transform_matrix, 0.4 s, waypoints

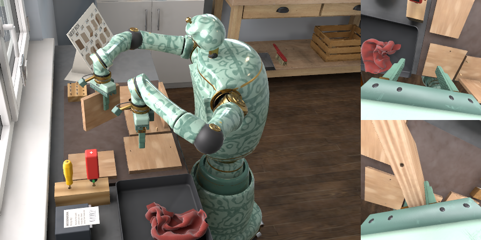R 556 -9 182, 0 3 -100, 58 -82 -2, 18. L 441 279 237, 0 0 -100, -1 -100 0, 80. Base. Camera 585 1482 1215, -19 -78 -59, -98 19 6
right matrix: 0.817 0.576 0.002 0.556 0.576 -0.817 0.027 -0.009 0.017 -0.021 -1.000 0.182; gripper: 0.018
left matrix: 1.000 -0.011 0.001 0.441 -0.011 -1.000 0.000 0.279 0.001 0.000 -1.000 0.237; gripper: 0.080
base: 0.000 0.000 0.000

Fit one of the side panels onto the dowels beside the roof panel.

right matrix: 0.474 0.881 0.001 0.523 0.880 -0.474 0.021 -0.004 0.019 -0.009 -1.000 0.178; gripper: 0.000
left matrix: 1.000 -0.011 0.001 0.440 -0.011 -1.000 0.001 0.279 0.001 -0.001 -1.000 0.237
